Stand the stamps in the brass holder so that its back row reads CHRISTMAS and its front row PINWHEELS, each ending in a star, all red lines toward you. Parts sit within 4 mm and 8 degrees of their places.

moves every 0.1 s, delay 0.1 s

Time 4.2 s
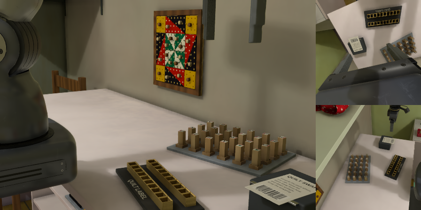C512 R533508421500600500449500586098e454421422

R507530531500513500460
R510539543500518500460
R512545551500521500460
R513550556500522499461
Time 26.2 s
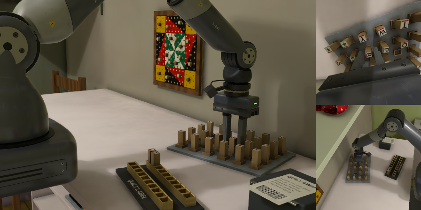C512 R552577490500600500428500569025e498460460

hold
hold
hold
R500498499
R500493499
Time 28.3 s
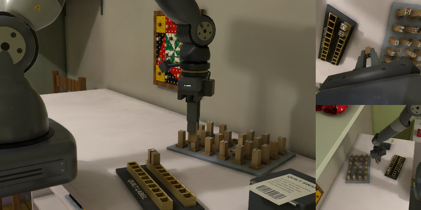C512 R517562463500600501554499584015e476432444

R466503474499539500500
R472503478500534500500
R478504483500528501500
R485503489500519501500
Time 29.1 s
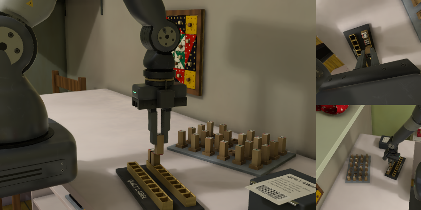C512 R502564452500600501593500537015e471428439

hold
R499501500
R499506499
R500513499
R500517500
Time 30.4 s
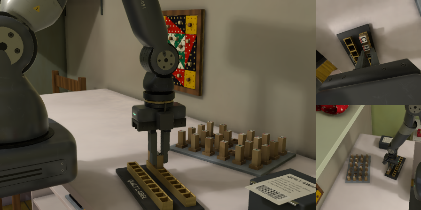C512 R502577452500600501593500537015e482437444

hold
hold
R500500500500500500500
hold
hold
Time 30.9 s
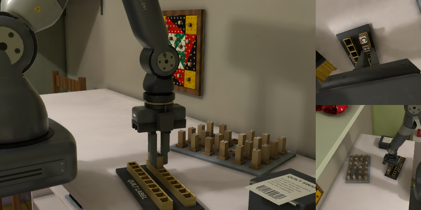C512 R502577452500600500593500537015e482437444

hold
R500500499500500500517
hold
hold
hold
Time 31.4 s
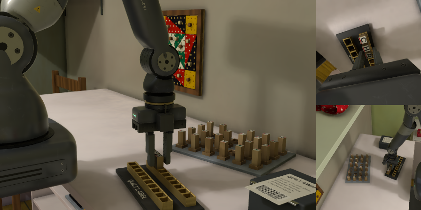C512 R502577452500600500593500537032e482437444

R499497500
R499492500
R500487500501499500500
R503481501501497500500
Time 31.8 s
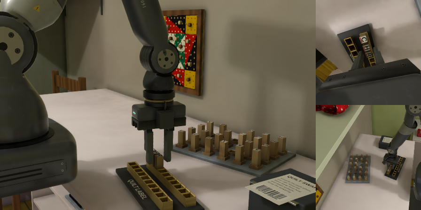C512 R502574452500600501593500538032e480434443

R506480505500493500500
R513486510500486500500
R519494515500478500500
R526498521500472500500
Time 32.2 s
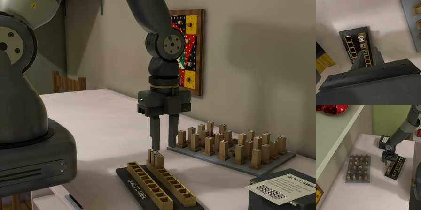C512 R509568457500600501580500560032e476432442

R531499526500468500500
R535500528500466500500
R536500528500465500500
R536500529500465500500
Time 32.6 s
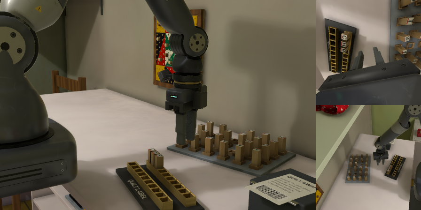C512 R522568468499600500546500589032e482438448

R536500529500465499500
R536500529500465499500
R535500528501466500500
R536500529501466500500
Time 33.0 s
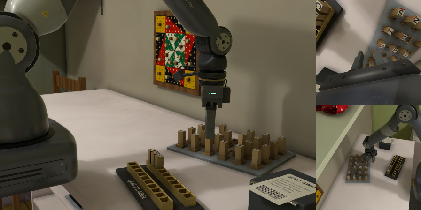C512 R540568482499600500489500599032e489446454

R535500528500466500500
R534499528500465499500
R531499525501467499500
R526500520501472500500
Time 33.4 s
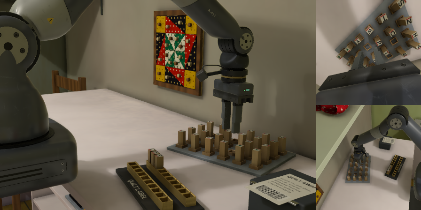C512 R553568493499600500447500585032e496457460

R520500515500478500500
R513499510500485499500
R506499505501492499500
R502500502501496500500
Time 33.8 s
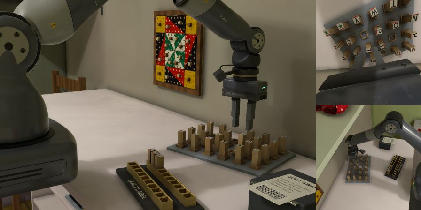C512 R559568498500600500428500570032e498462463

R500500500500499500500
hold
hold
R500506499500506500500
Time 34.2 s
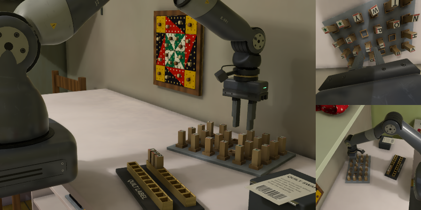C512 R559568498500600500428500569032e499463463

R500513499500512500500
R500518500500509500500
R499517500
R499514499
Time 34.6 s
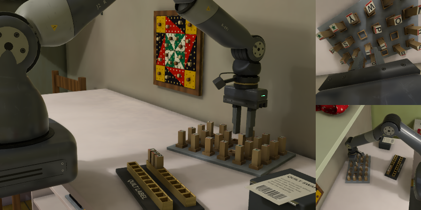C512 R560576498499600500436500577032e501467464

R499509499500500500468
hold
hold
R500499499
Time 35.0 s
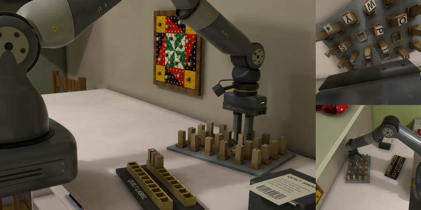C512 R560578498499600500436500577016e501469464

hold
hold
R499499499500499499500
R499499500500492499500
R500498500500487500500
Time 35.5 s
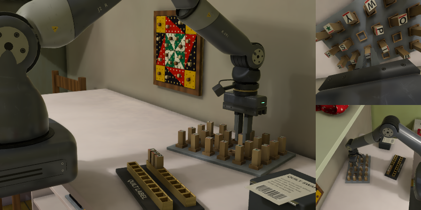C512 R559578498500600500432500574015e501468465

R500493499500490500500
R500486499
R499478499
R498472498
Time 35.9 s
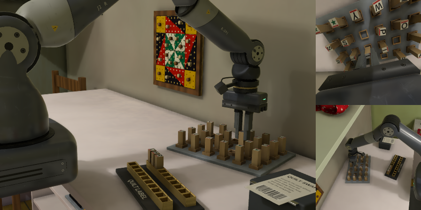C512 R560574498500600500426500567015e500465464

R495471496500497501500
R491473491500494501500
R483482484500490500500
R475491476500485500500
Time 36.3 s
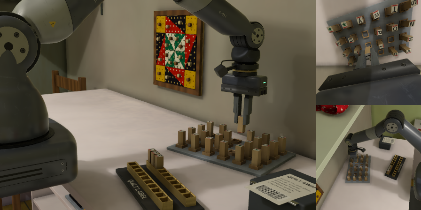C512 R556562495500600500421500561015e495456460

R466497467500480500500
R459498461500476500500
R455499457500475500500
R452501455500474500500
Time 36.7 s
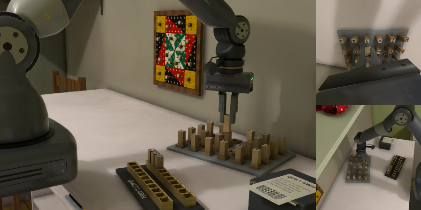C512 R542561482500600500407500536015e486443452

R452502454500474501500
R452502455500474501500
R454503456500475500500
R455504458500475500500
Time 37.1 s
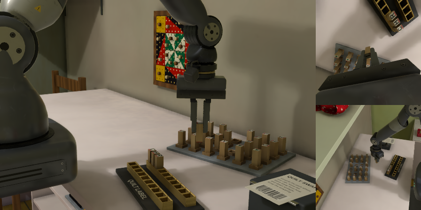C512 R521562462500600501400500498015e477433442

R462503465499478500500
R470503472499481500500
R480502481499487501500
R488502488500492501500
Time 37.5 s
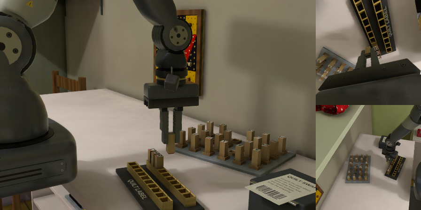C512 R506564448500600501406500466015e472429437

R494501494
R498500498500499500500
hold
hold
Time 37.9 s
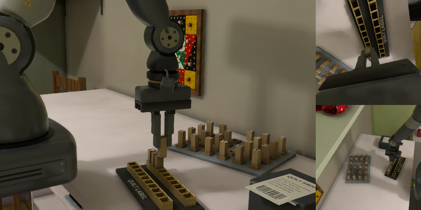C512 R504564446500600501407500463015e472429436

hold
hold
R500500500
R501500500
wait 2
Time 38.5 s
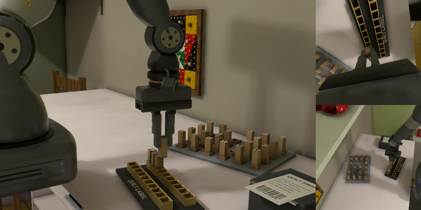C512 R505564447500600501407500463015e472429436

hold
R500507500
R500514500
R500517499
R499516499
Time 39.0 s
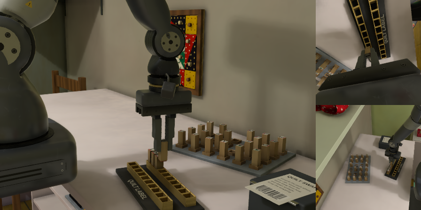C512 R505568447500600501407500463015e477432438

R499512500
R500509500
R500508500
R500509499
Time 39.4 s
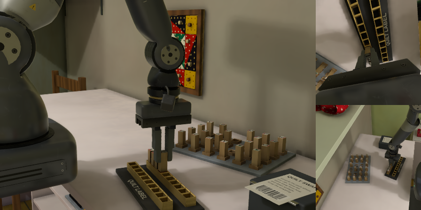C512 R505574447500600501407500463015e482435439

R500508499
R499507500
R500504500
hold
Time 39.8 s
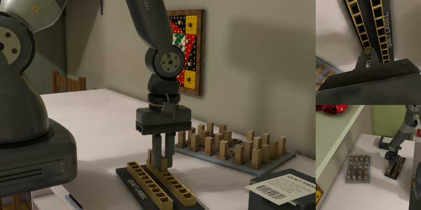C512 R505577447500600501407500463015e484437440

hold
hold
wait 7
R500500500500500500517
hold
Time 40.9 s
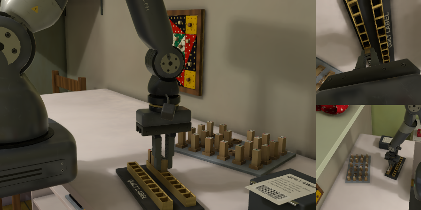C512 R505577447500600501407500463021e484437440

hold
hold
R499498499
R499493499
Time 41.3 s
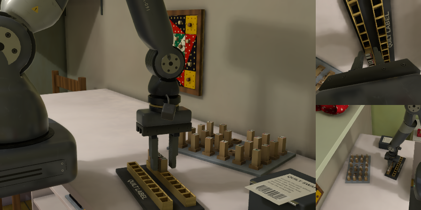C512 R505577447500600501407500463032e484437440

R500487500
R501481504500502500500
R502479510500505500500
R504485520500511500500
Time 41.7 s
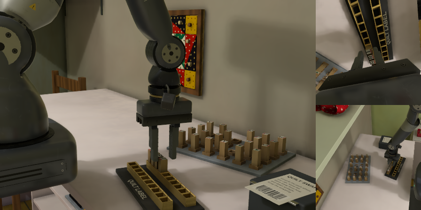C512 R505570449500600501406500466032e477432439

R507493531500516500500
R511498543500521500500
R513500552500525500500
R514500559500528500500
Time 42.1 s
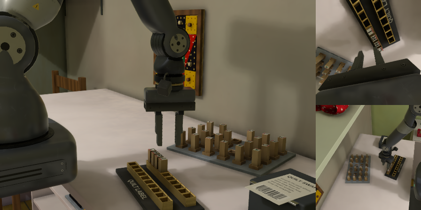C512 R510568466500600500400500495032e476434448

R515500562500528500500
R515500561501528500500
R513500557501527500500
R511500547501524500500
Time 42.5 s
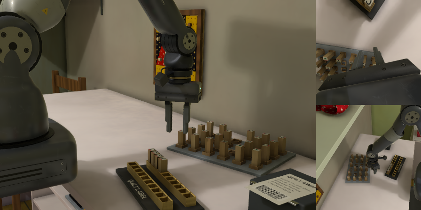C512 R516568492500600500407500536032e478441461

R509500536500519500500
R506500523500513500500
R503500513501508500500
R501499505
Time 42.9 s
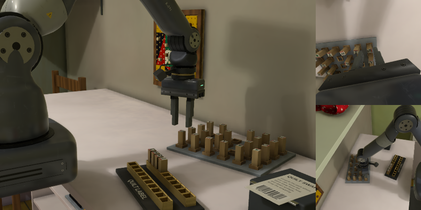C512 R519568504499600499416500555032e479445467

R500499501
hold
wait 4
R500499498
hold
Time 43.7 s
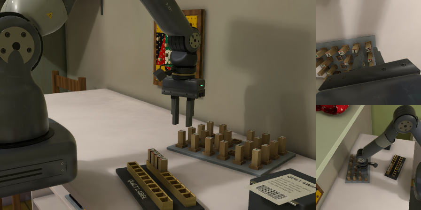C512 R519568505499600500417500555032e479445467

hold
R499500499
R499506500500501500500
R500513500
R500517499500501500500
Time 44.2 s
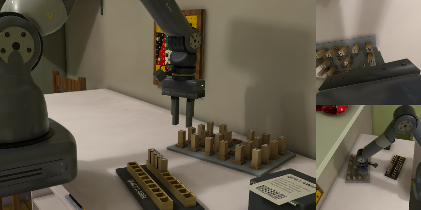C512 R519570505499600500417500556032e480447469

R500517499
R500514499
R499509499500500500468
R499504499
